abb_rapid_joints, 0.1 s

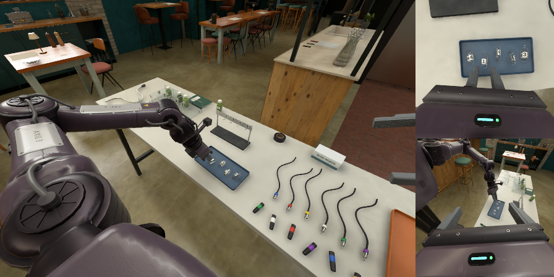R joints 97 49 -74 92 -59 60 -133, 476 -47 396, -28 88 -38, 92 36 16, 110. L joints 89 90 -102 118 -51 -13 -78, 466 365 72, 45 -9 -89, -20 -98 0, 26. Torso joints 740. Camera 118 56 607, 55 48 -68, 66 -75 0
T_ROB_R: MoveAbsJ [97.0,49.1,-74.3,91.7,-59.3,60.4,-132.7], vmax, fine, tool0;
T_ROB_R: g_MoveTo 110.0;
T_ROB_L: MoveAbsJ [88.9,90.0,-102.2,118.5,-51.3,-13.0,-78.3], vmax, fine, tool0;
T_ROB_L: g_MoveTo 26.2;
Set_torso [740.3];

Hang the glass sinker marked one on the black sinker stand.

T_ROB_R: MoveAbsJ [97.0,49.1,-74.4,91.7,-59.3,60.4,-132.8], vmax, fine, tool0;
T_ROB_L: MoveAbsJ [87.9,88.6,-102.7,117.0,-49.9,-13.2,-78.6], vmax, fine, tool0;
